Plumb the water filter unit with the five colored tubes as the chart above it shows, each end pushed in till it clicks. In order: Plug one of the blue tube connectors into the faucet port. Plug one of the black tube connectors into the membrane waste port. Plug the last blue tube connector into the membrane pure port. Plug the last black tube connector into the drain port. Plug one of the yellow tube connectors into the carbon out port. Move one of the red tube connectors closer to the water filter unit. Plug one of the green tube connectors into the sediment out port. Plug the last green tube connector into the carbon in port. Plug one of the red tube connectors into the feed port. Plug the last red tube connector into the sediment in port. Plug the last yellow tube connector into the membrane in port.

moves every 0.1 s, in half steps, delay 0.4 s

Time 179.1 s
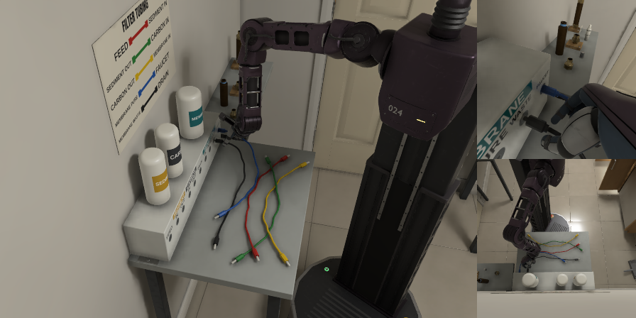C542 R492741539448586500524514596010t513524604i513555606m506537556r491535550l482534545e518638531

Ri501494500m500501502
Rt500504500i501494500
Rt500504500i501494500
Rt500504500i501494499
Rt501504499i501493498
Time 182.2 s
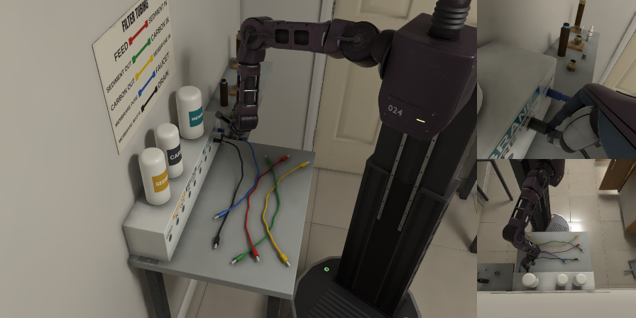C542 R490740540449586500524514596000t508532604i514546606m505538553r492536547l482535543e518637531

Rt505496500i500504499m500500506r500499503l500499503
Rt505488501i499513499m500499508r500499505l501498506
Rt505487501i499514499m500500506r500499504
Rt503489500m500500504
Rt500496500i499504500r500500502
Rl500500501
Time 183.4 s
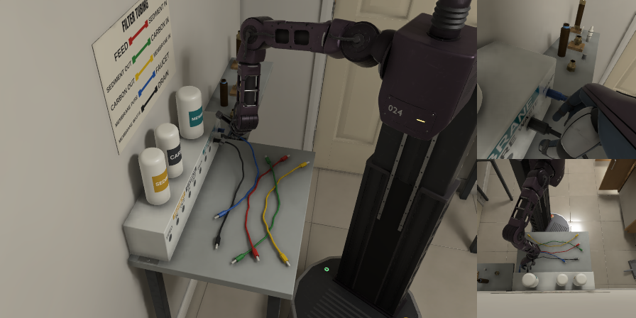C542 R490740540449586500524514596018t513518605i513560605m505537562r492534554l482533550e519637531

R532438470492524503500
R534434462490532505500
R529438456488536505500
R523448458490534505500
R518460465492526505500
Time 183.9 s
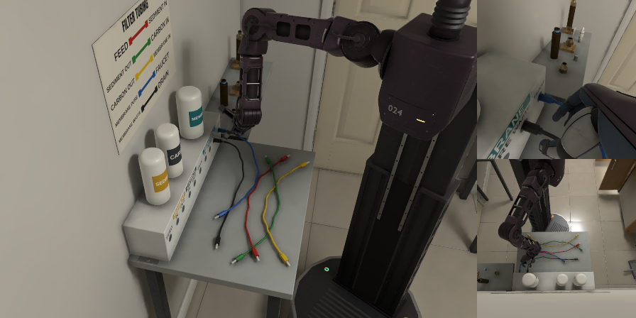C542 R494732538448585502531516594017t512519604i513560605m505537562r492534555l482533550e520632534

R509478479496514502500
R503492492
R502500498500502500500
hold
hold
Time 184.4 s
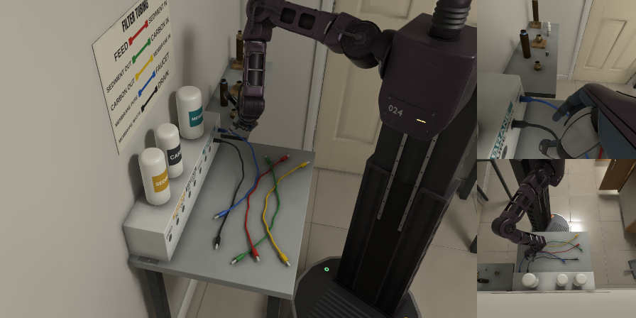C542 R500719529446584509553526581017t512519604i513560605m505537562r492534555l482533550e523623538

R500500496500500502500
R495502488498500504500
R490504477495502508500
R483508459491504513500
R480510441485506519500
R477514427481508523500
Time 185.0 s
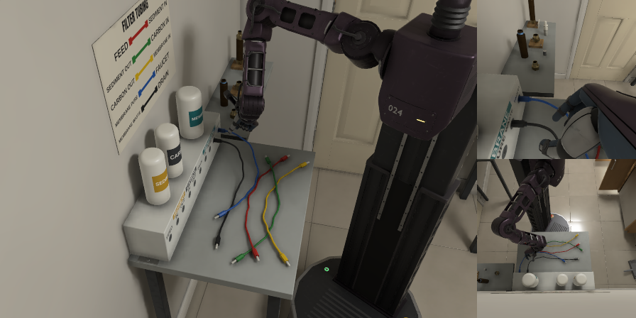C542 R500719528446583510554526580017t512519604i513560605m505537562r492534555l482533550e523623538

R476518411476512526500
R477520395468516528500
R482522381460522529500e482548465
R492522370454526527500e488560465
R501522362446534526500e492566464
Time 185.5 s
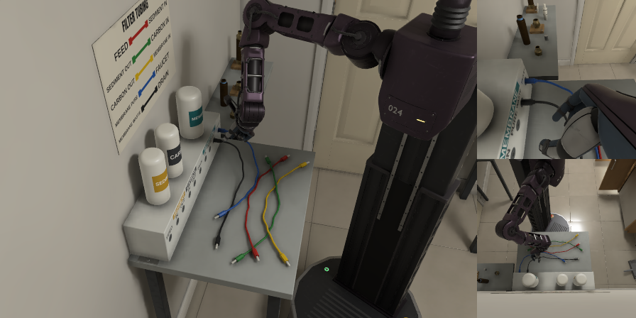C542 R495721515434575503553543573017t512519604i513560605m505537562r492534555l482533550e519630533

R510520353437542524500e497574460
R520516350431550519500e505580460
R529512354425558511500e516582463
R535506359420568505500e526586464
R538502369418576497500e536590466
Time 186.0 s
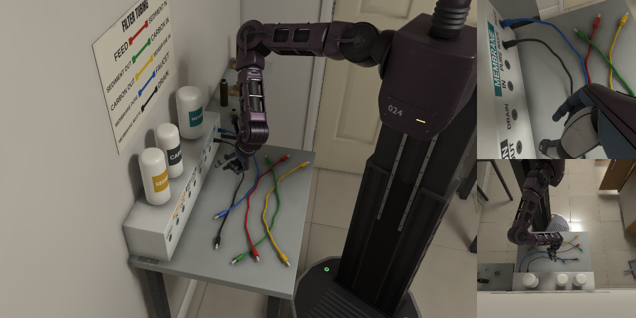C542 R491726487419558496552575542017t512519604i513560605m505537562r492534555l482533550e516641526

R537498383415584489500e548590471
R532494400413592484500e561588476
R525492418412600478500e573586481
R516492443416604473500e579578487
R506494468420606471500
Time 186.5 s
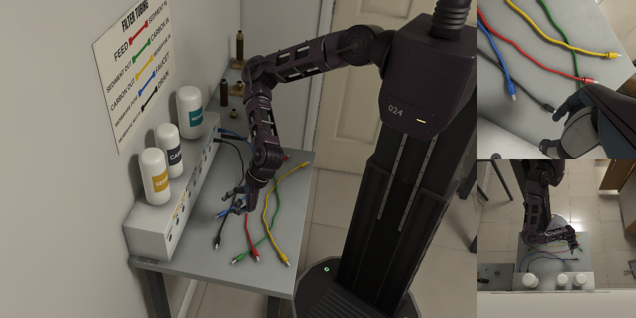C542 R497729450415551508544580459017t512519604i513560605m505537562r492534555l482533550e520663515

R497498490422608469500
R491502511426608471500e590548500
R486504529430606472500e586538502
R483506543434604474500e582530505
R482508555438600478500e579524507
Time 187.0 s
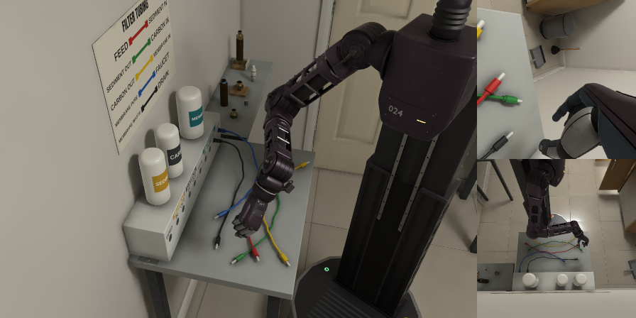C542 R503728432450583524476514404017t512519604i513560605m505537562r492534555l482533550e543687510

R482510565441596484500e577518507
R483510573445592488500e573514507
R485510577451586491500e567508506
R489510583458582495500e563504506
R493510585462574498500e559502506
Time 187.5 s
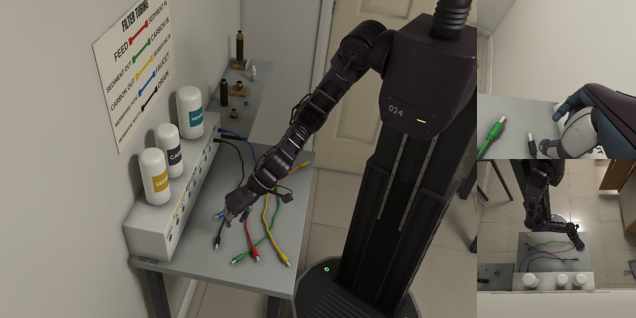C542 R500730440483599501412485455017t512519604i513560605m505537562r492534555l482533550e560694510

R497508582466568500500e552500505
R499506576470560504500e546500503
R501504572476554506500e540498503
R504504564482544505500e534498502
R505502554486536503500e528496502
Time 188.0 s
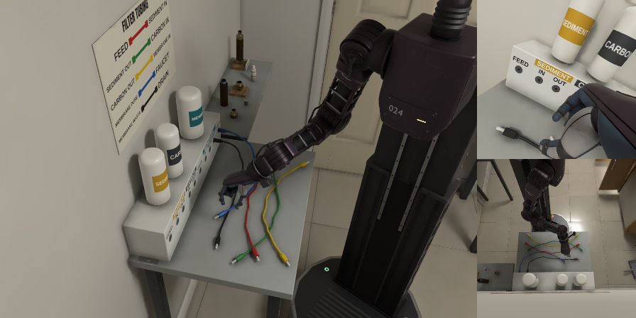C542 R497733462478593470409491539017t512519604i513560605m505537562r492534555l482533550e579696513

R505502542488528505500e522498501
R504502528492520503500e514498501
R503502514496512502500e508500499
R502500504
hold
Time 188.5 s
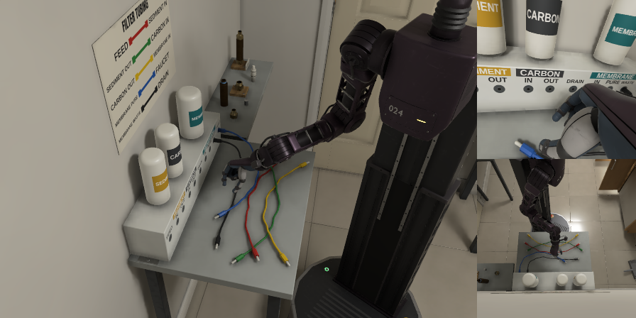C542 R497733478462586465430498572017t512519604i513560605m505537562r492534555l482533550e587695513

hold
R500500494t500501500
R491512481t500505499i500496499e480502497
R484526465500498500500t502521494i503480494m500500498r500500498l500500499e462504496
R479542457t501507499i501494499m500499500r500499500l501500500e450504497
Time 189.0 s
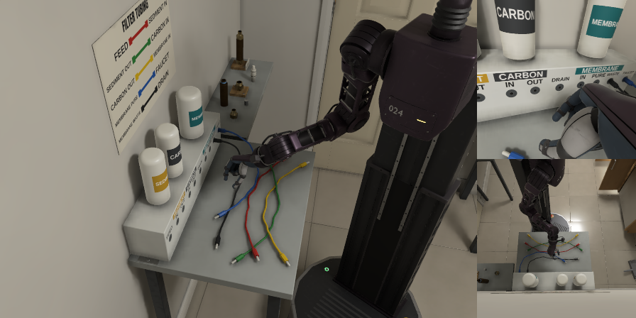C542 R497734482457584466438500578017t512519604i513560605m505537562r492534555l482533550e589695513

R479550459500498498500t502521492i503481493m500500498r500500499l500500499e453508489
R482558467t500500501i500500501m500500501r500500501l500500501e461508483
R486560477t499489503i498510503e471506480
R493556484e481504479
R497546492i498508502m500500501
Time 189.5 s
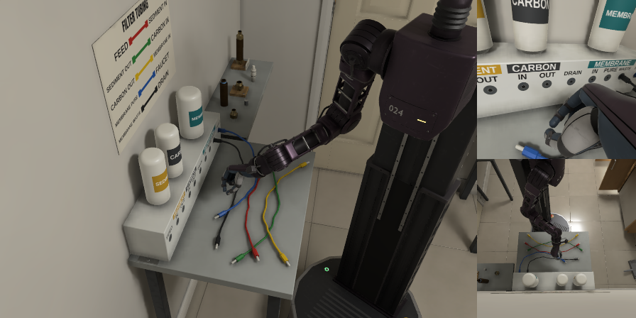C542 R493742475458584466437500578000t514533601i515546602m505536561r492534555l482533549e581696512

R500534496
R500522498
R496510504
R491504511
R489500513
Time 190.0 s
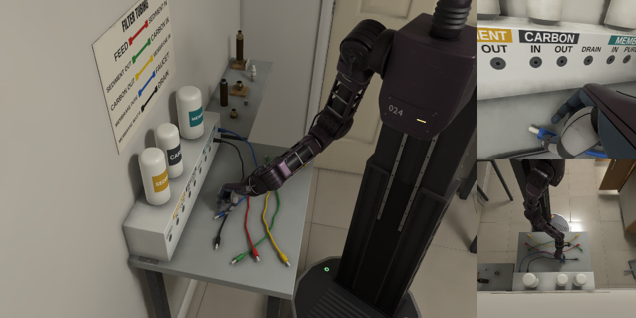C542 R491755471458584465437501578011t513523604i513556605m505537562r492534555l482533550e576697507

R491500513
R495500508
R498502502
R502506498
R504508494
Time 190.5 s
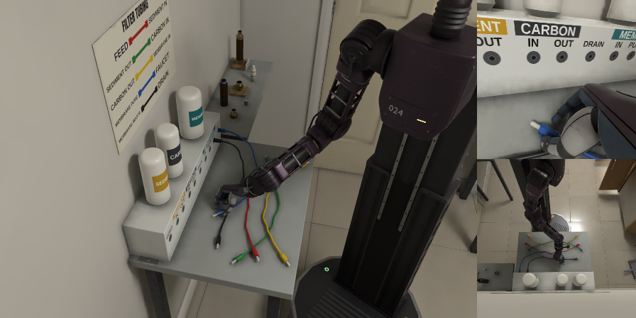C542 R489756473458584465437501578011t513522604i513556605m505537562r492534555l482533550e575697507

hold
hold
hold
Rt499504500i500496500
hold
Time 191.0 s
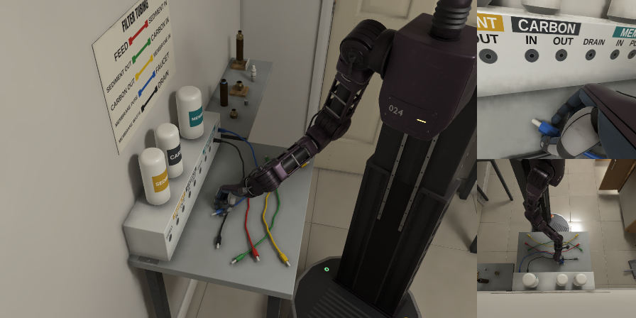C542 R489757474458584465437501578011t513523604i513556605m505537562r492534555l482533550e574697507

Ri500496500
Rt499504500i500495500
Rt500504500
Rt499500500i500498500
Rt501510497i502490497m500500499r500500499l500500499
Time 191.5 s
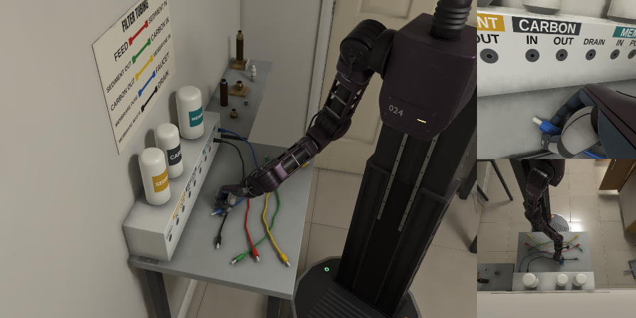C542 R489757474458584465437501578007t513525604i513553605m505537562r492534555l482533550e574697507

R500502498t502520493i504481492m500500497r500500497l500500498
Rt503527488i505475487l501500498
Rt502523490i502479489m500500497l501500498
Rt503525489i500477488m500500497r500500498l501500498
Rr500500498
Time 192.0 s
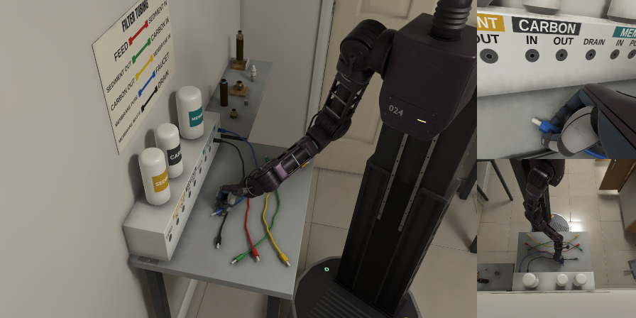C542 R489757474458584465437501578004t513526604i514550606m505537562r492534555l482533550e574697507

R500498498i505477489m500500497r500500498l500500498
R500486500t503524489r500500498l500500498
R502468502500504500500t503521491i504480491m500500497r500500498
R505448510500512500500t503513495i502487495r500500498l500500498
R507440516502516500500t503510497i502490497m500500498l500501498e511498513
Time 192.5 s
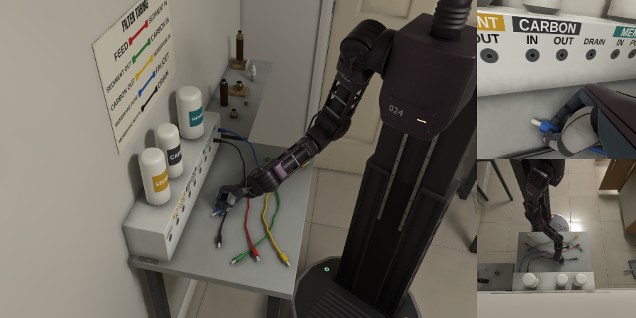C542 R489757474458584465437501578003t513528604i513549605m505537557r492534551l483533546e574697507

R505456512t503512496i502489496m500501498r499501498
R500482504500504502500t502515495i502486495
Rt501513496i502488495l500501499
Rt501510497i502490496r500501499
hold
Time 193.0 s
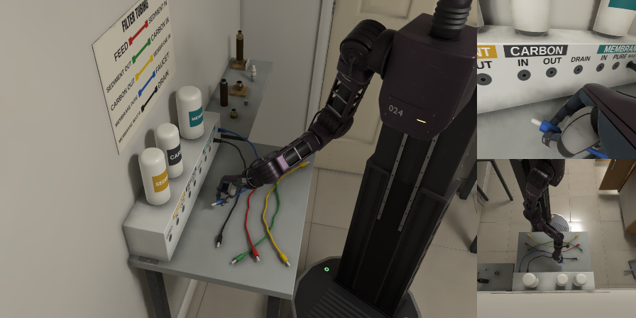C542 R489747476456584469443501582004t513527604i513550605m506537554r492534548l482534544e576697509

R502494502500502500500r500501500
R508472530500518500500r500501500
R514452561500534500500
R520454585502544500500t501512497i501488496e525496510
R520468595502548500500t501514495i502485494e521496509
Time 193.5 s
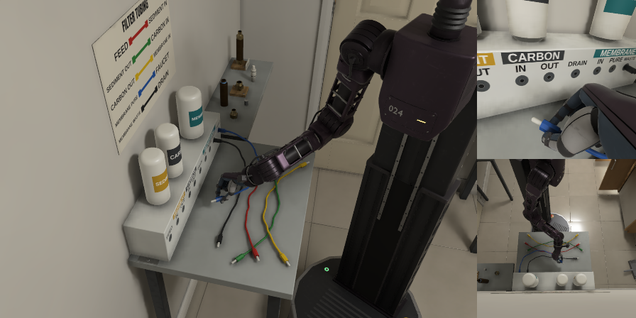C542 R489746477455584469444500583004t514527604i514550605m506538553r492535547l482535543e577697509

R521480601500550500500t502517494i503483493e518498505
R519488601500550500500t502519493i504481492e514500501
R519494603502550500500t502521491i504478490e511504489
R514502599502548500500t503524490i505476489e506510470
R501510584502544500500e488512463
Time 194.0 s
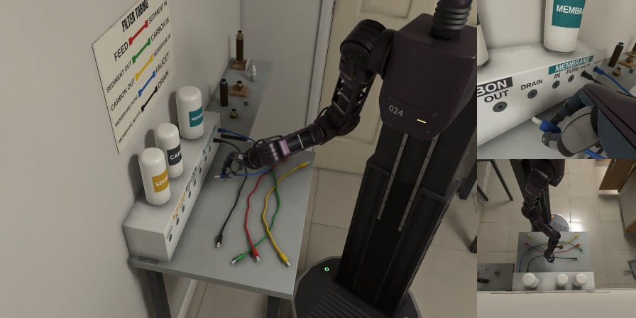C542 R493737496448584485473500596004t514528604i513550605m506538553r492536547l482535543e582696511

R488518567502538500500i505476488e468510466
R477520544502526500500e460508467
R473516524500514500500e464508464
R482510507500506500500
Rt502520492i504480491
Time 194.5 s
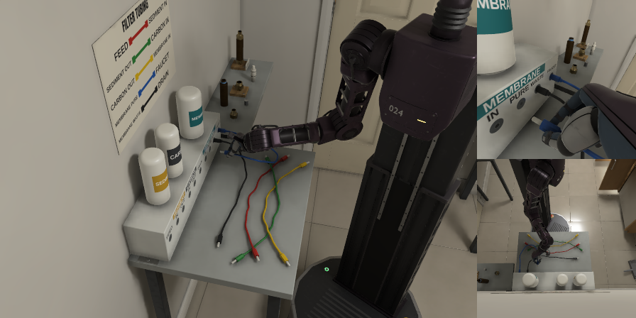C542 R496737521446584507514500599003t514528604i513550605m506538552r492536547l482535543e584698507

R502498498t500513496i502487495
Rt500510497i502490496
hold
hold
hold
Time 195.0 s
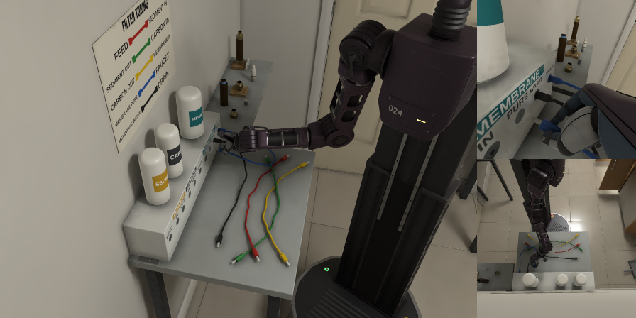C542 R491741526447584512523500597003t514528604i513550605m506538552r492536547l482535543e577699501

hold
hold
R500500500500498500500
R492504503500488500500
R486508507500476500500
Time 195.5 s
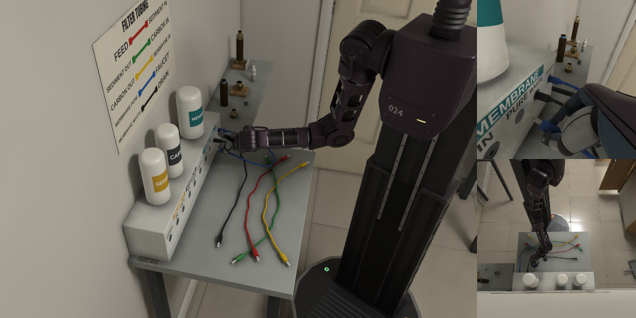C542 R491740526447584512523500597004t514527604i514550605m506538552r492536547l482535543e577699501

R488506505500480500500
R496502502
hold
hold
R500500496498500500500
R500500498496500500500
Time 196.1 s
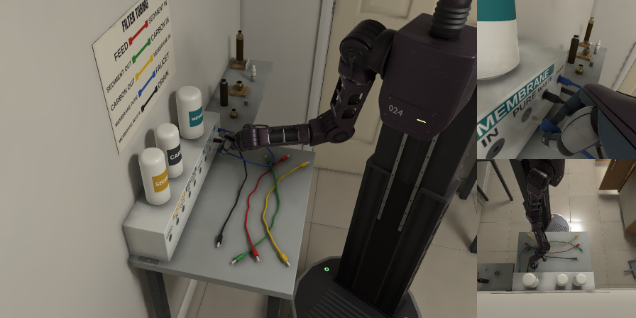C542 R489742527446584506512500599004t514527604i514550605m506538552r492536547l482535543e578698505

R494498498
R490498501
R486498501
R486498503
R490498501
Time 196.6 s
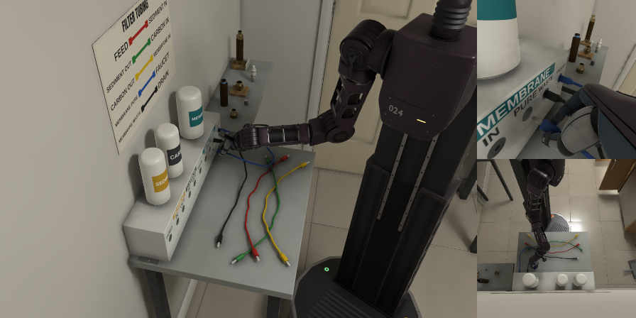C542 R489742527446584504512502599004t514527604i514550605m506538552r492536547l482535543e578698505

R496498500
R498494498
R494492500
R492494499
R492498499t502513495i502487495
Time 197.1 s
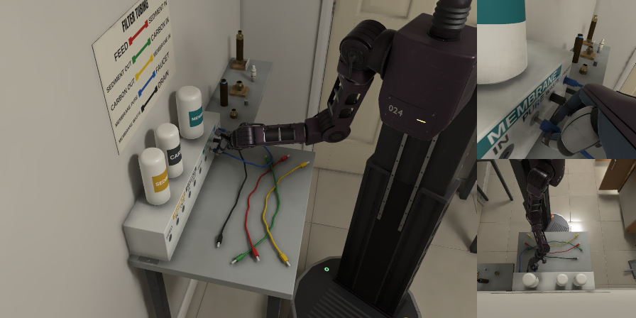C542 R486742528446584504512502599004t514527604i514550605m506538552r492536547l482535543e575698505

R490498499t503516494i503484494
R486498499t503518493i503482493
Rt504520492i504479491
Rt505522490i505477489
Rt504523490i505476488
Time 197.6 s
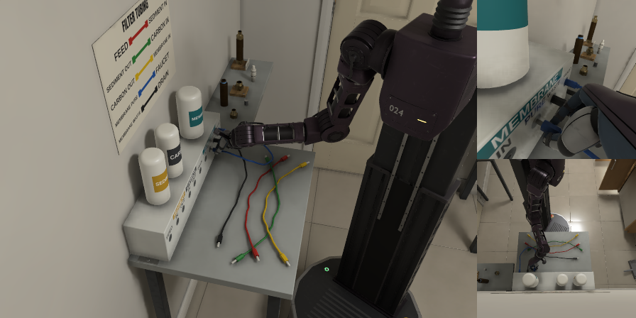C542 R485741528446584505512502599003t512528604i513550605m506538552r492536547l482535543e574698505

hold
hold
hold
hold
R500500498t502515494i503484493
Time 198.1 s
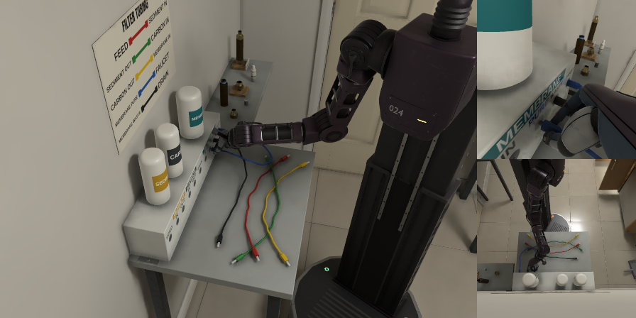C542 R484741528446584505512502599003t513529604i513550605m506538552r492536547l482535543e573698505

R502500498t501504499i501496499
Rt500499500i500502500
R504500498t500497500i500503500
R514500493500508498500
R523498490498516494500
R525498488497518492500
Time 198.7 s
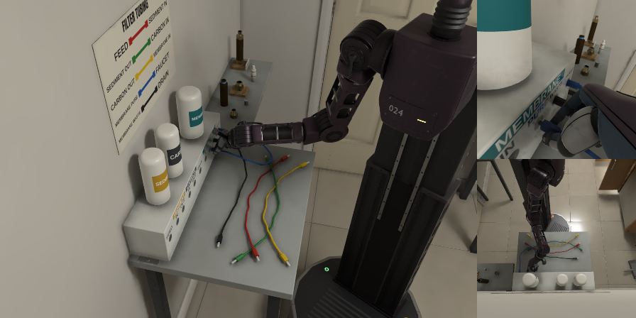C542 R484741528446584504512502599004t513528604i513551605m506538552r492536547l482535543e573698505

R521500491500516494500t500499500i500501500m500499504r500498502l500498502
Rm500498506r500498505l500499504
R504500498500504498500m500499507r500498505
Rr500500503l500500502
Rt499499501m500501503r500500502l500500503
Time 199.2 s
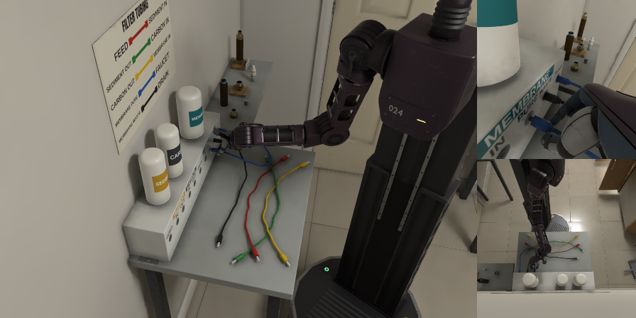C542 R488741527450586508521503598008t513525604i513553605m506538553r492536547l482535543e574699502

Ri499501501m500500502r500500502
Rt500504500i500497500m500500502r500500503l501499503
Rt500505500i500496500
Rt500505500i500494500
Rt500504500
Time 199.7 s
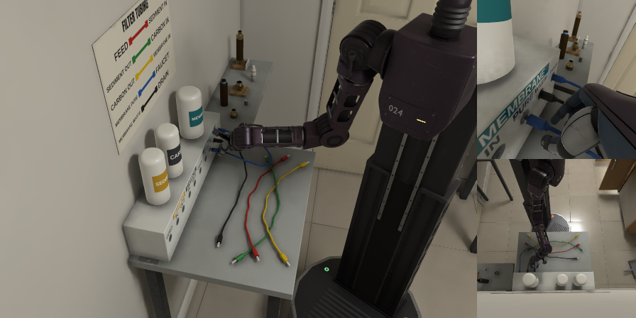C542 R489741526451587510524503597009t513524604i513554605m506536560r492534553l482533548e573699500

Rt500504500i501495500
Rt500504500i501494500
Rt500504500i501494500
Rt500505500i500499499
Ri500500499
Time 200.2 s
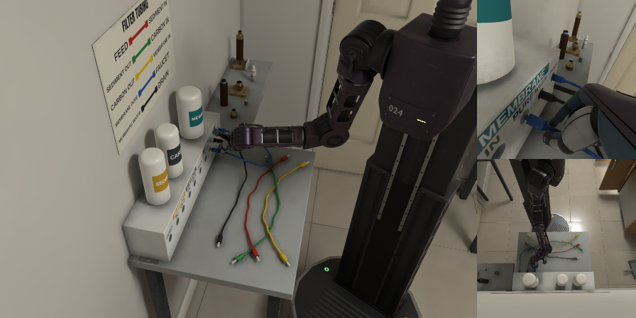C542 R489741526451587510524503597000t513530604i513549606m506536562r492534555l482532550e573699500

Rt501510497i502487496
Rt502519493i504479492m500500498r500500498l500500498
Rt503524489i505473487m500500497
R496500498r500500497l501500498
R490498499m500500497l501501498
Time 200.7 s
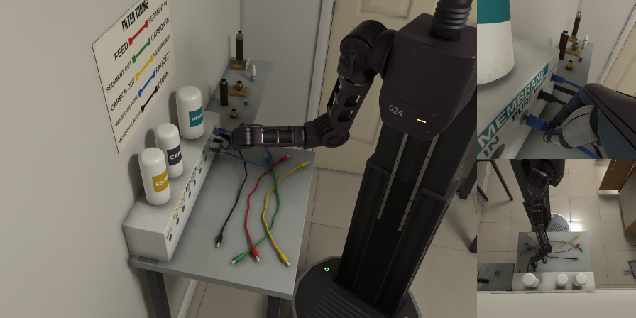C542 R489741526451587510524503597000t512531605i513547606m506536562r492534555l482532550e573699500

R482498501m500500497r500500498
R474496502r500500498l500500498
R468494502m500500497r500500498l500500498
R462494502r500500498
R462494502m500500498r500500498l500500498
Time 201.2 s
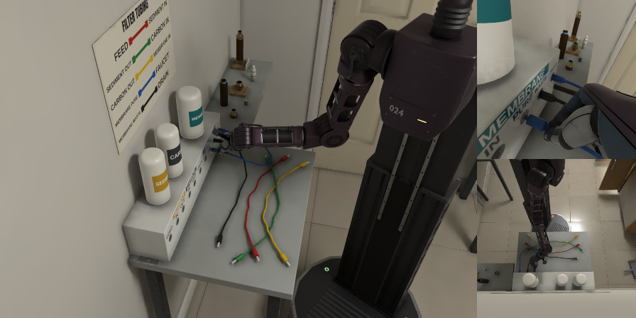C542 R489741526452587510525503597000t512532605i513546606m506536558r492534552l483533547e573699500

Rt507522491m500501498r500501498l500501498
hold
hold
Rr499501499l500501499
hold
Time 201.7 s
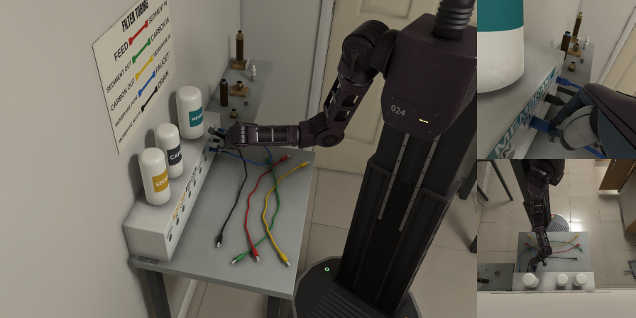C542 R486740527453587510525503597000t507534604i513548607m506537555r492534549l482533544e569698500

R484498499
R492498499
R498500498r500501499e512504493
R504500496e513504487
R504498496e509504489
Re506502496
R502498496
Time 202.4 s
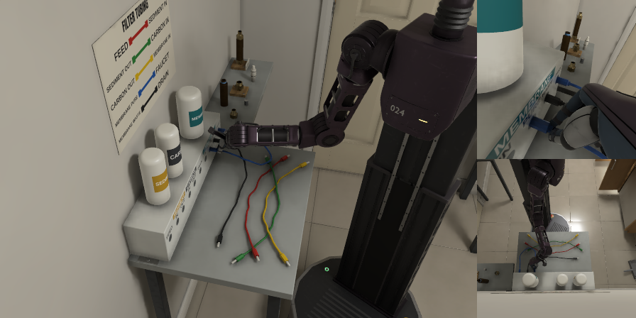C542 R486740527452587510525503597000t507535604i513548607m506537553r491535547l482535543e569698500

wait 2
Rt507519492i505473488
Rt506509496i502484493m500500502r500500502l500500502
Rt505493500i500501498m500500505r500499503l501498506
Rt505485501i500511499m500498507r500499505l501498506
Rt504485501i499512499m500500503r500499504l500499505
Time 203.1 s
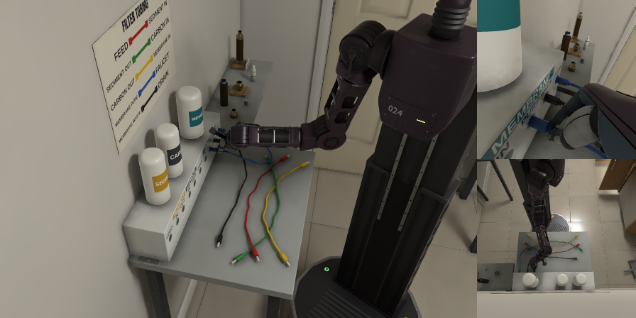C542 R487740527451587510525503597000t508535604i514548607m506537553r491536547l482535542e571699498

Ri499511499m500500502l500500503
Rt501496500i500504500m500500502r500500502
R502500500t500499500m500500502
Ri500499500m499500502r500500502
hold
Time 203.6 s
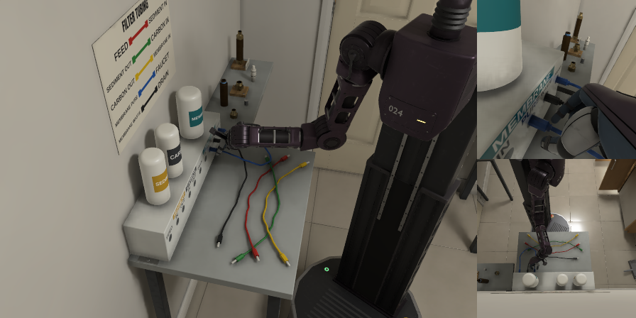C542 R487740527451587510524503597016t513519605i512560605m506537559r492535552l482533549e571699498

R504496498500498502500t500501500i500499500m500500501
R510484495502496506500r500499501
R519470487503492510500
R528456470503482516500
R531454450503468520500
R525464428503454520500
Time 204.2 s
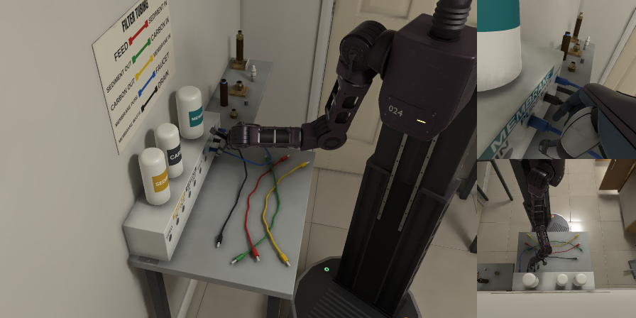C542 R487740527451587510524503597017t513518605i513560605m505536562r492535555l482533550e572699498

R514480413501446518500e566486526
R504496404499442512500e542480553
R498504400499438508500e512474585
R495508398500436504500e481468603
R496508400500436500500e456466597
